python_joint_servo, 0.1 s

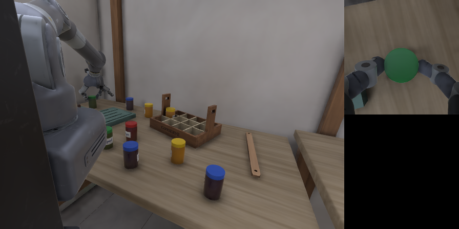R joints -25 69 -33 54 48 53 12, 892 215 83, 41 30 -86, 67 -74 6, 44, tips 0 -35 176, 30 123 158, 0 32 178, -30 122 159. Torso joints 761. Base. Camera -227 -222 364, 94 -8 -33, -7 -100 5
arm.servo_j([-0.434, 1.204, -0.581, 0.935, 0.840, 0.917, 0.218])
arm.gripper.move(0.044)
arm.move_thumb(0.000, -0.035, 0.176)
arm.move_index(0.030, 0.123, 0.158)
arm.move_middle(0.000, 0.032, 0.178)
arm.move_ring(-0.030, 0.122, 0.159)
torso.move(0.761)
base.move(0.000, 0.000, 0.000)

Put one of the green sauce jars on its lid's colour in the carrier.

arm.servo_j([-0.446, 1.201, -0.610, 0.942, 0.862, 0.934, 0.205])
arm.gripper.move(0.028)
arm.move_thumb(0.000, -0.010, 0.168)
arm.move_index(0.030, 0.113, 0.166)
arm.move_middle(0.000, -0.005, 0.163)
arm.move_ring(-0.030, 0.115, 0.165)
